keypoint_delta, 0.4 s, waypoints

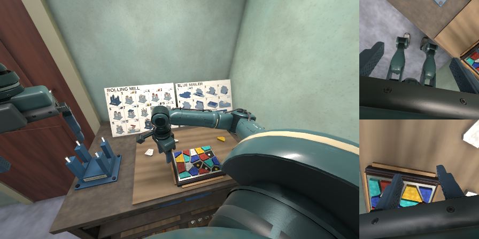R -67 439 348, 0 100 -1, -61 1 79, 57. L -286 197 174, 0 100 0, 75 0 66, 110. Base. Head -41 35. Camera 533, 0 57 82, 100 0 0

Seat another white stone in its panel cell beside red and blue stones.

R423529556516500527484499477 L500500500 B500500500
